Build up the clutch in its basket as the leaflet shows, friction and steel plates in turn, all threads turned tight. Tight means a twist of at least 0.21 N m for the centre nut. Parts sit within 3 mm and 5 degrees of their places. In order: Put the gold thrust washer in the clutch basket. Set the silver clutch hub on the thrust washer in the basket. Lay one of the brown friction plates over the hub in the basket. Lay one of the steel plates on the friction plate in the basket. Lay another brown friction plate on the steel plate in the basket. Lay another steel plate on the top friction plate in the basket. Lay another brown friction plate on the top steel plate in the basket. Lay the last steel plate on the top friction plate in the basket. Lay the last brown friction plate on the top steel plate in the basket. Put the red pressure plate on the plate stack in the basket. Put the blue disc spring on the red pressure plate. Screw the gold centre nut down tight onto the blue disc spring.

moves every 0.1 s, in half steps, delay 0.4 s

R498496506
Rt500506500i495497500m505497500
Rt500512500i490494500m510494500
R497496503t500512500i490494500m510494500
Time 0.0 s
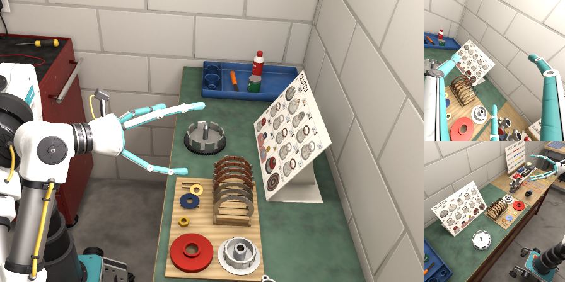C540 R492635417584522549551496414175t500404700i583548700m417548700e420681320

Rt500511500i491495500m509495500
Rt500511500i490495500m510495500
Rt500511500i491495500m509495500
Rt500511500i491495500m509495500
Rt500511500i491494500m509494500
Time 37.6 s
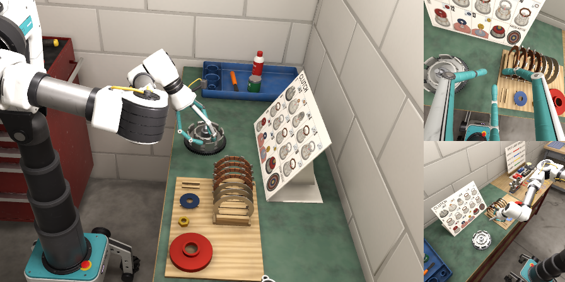C540 R511706497553584491473507404042t500473699i524514699m476514699e470625412

R506508484
hold
R499500502
hold
hold
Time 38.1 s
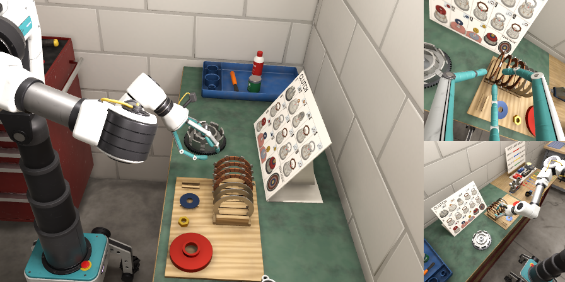C540 R513707481569572498496501400042t500473699i524514699m476514699e466624398

hold
hold
R499498504
hold
R499498504
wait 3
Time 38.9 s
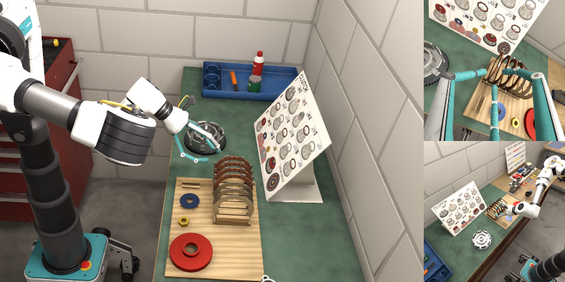C540 R514708481570571499498500400042t500473699i524514699m476514699e466625397

R512510502498498499500m501499500
R526524503t500506499i493496499m507496499
R534532503t500501500i499499500m501499500
R531532503t500504499i495497499m505497499
R526526501t500498501i502501501m497501501
R519520503
R512510502m497502501
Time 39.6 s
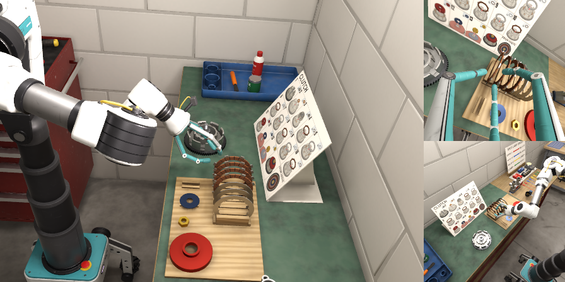C540 R516710481571571499498500400038t500474699i522513699m478513699e466625398

hold
hold
hold
Rt500512500i491495500m509495500
Rt500515498
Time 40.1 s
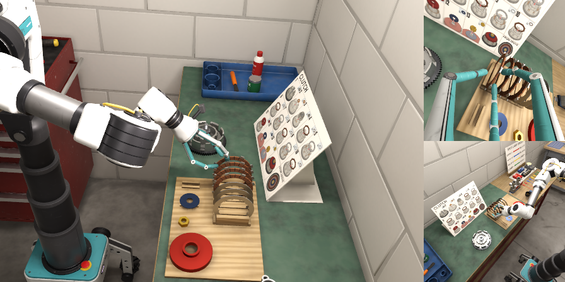C540 R522716481571571499498500400038t500474700i522513699m478512699e466628399

Rt500516498
Rt500516497i498499500
Rt500515497
Rt500515496i500499500
Rt500517494i500496500m500496500
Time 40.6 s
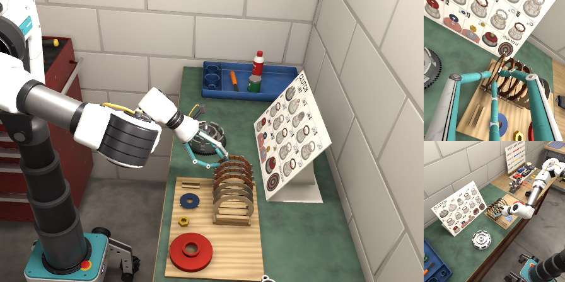C540 R522716481571571499499500400021t500485699i515509700m485509700e466628399

Rt500519491i500492499m501493499
Rt500521490i500488498m501489498
Ri500484497m501485497
Rt500520490i499481497m502482496
hold
hold
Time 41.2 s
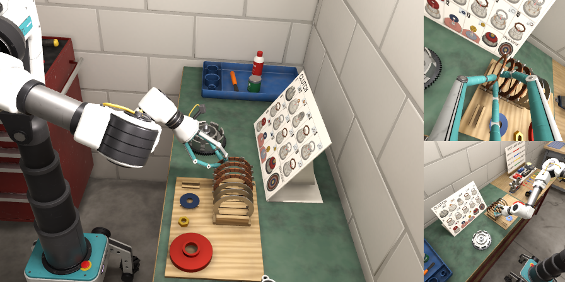C540 R522716481571571499499500400012t500501697i513512700m486512700e466628399

R497478503
R497458503
R497436503503500500500
R495428506506502500500
R491432516514508499500
R484448531523514498500
R477464546531518497500
R471474556537520497500t500509496i499496498m501496499
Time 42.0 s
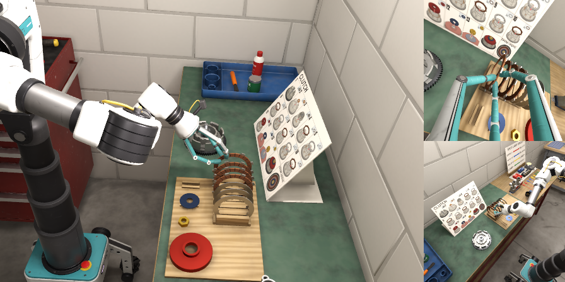C540 R522710481571571499498500400010t500500697i514510700m486510700e466625398

R467480561539522497500t500514494i499494497m501494499
R466488565541522495500t500518493i498491497m502491499
R466494565541522495500t500518492i498487496m502486498
R466498565539522497500t500519491i497482496m503482497
R466502565541522498500t500520489i496480496m504480495
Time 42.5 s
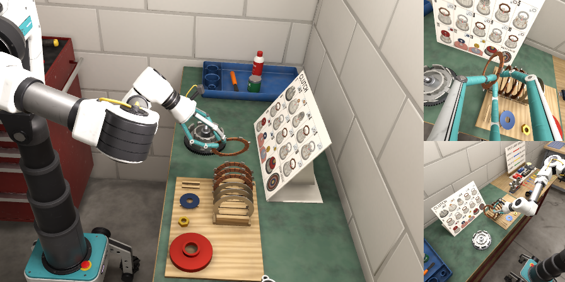C540 R520700487572570504490515402010t500500696i514510700m486510700e466624398

R466506565541522498500
R466510565541522495500
R466514565539522497500
R466518563539522497500
R466520563539522497500
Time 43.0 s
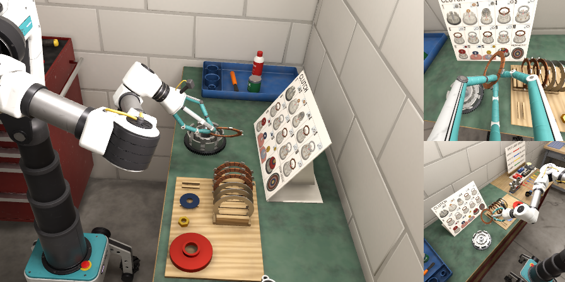C540 R512698503575565513473547416012t500502696i514512699m486511700e466636405

R467524561541522495500
R467528561541522495500
R468532559541522495500
R469536558539522497500
R470540554538520498500
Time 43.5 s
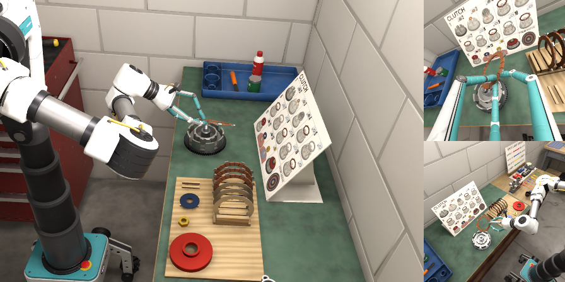C540 R505701517579559519462570440011t500501695i514511700m486511700e464652415

R474540546537518497500
R480536536529516496500
R486530522521512497500
R493518512513506498500
hold
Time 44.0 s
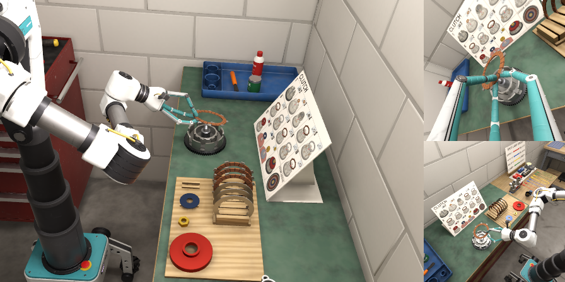C540 R499708530584550521456585472011t500501695i514511700m486511700e456669426

hold
hold
hold
R499514502500502503500
R499532502498502506500
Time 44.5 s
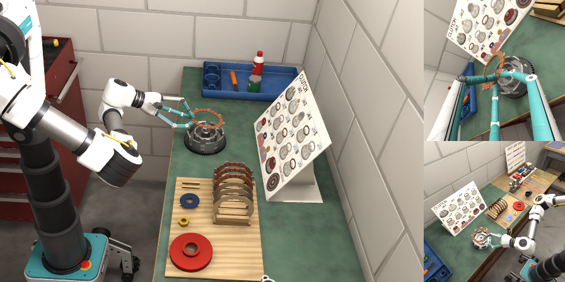C540 R497714535587545522456589489011t500501695i514511700m486511700e451676431

R500546503496504507500
R500548503
R499544502499502504500
R497536500
R499528502
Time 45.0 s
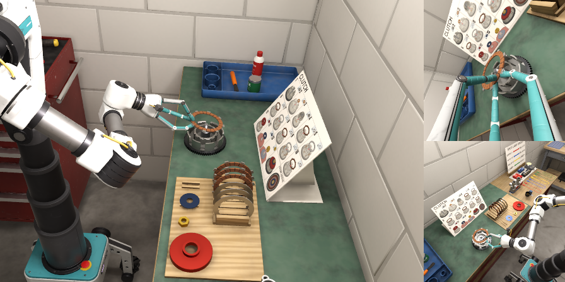C540 R497718534586547521454588489011t500501695i514511700m486511700e450677431

R499522502
hold
hold
hold
hold
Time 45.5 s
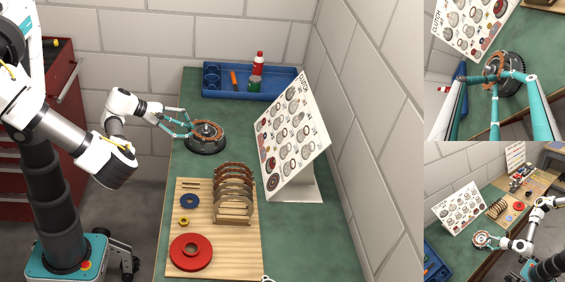C540 R497726534585549520452587489011t500501695i514511700m486511700e448680432

Rt500502500i500498500m500498500
Rt500499500i500500501m501500500
Ri501500500m499500500
Rt500500499i502500499m498500499
Rt500499499i503500499m497500499
Rt500498500i503501500m497500500
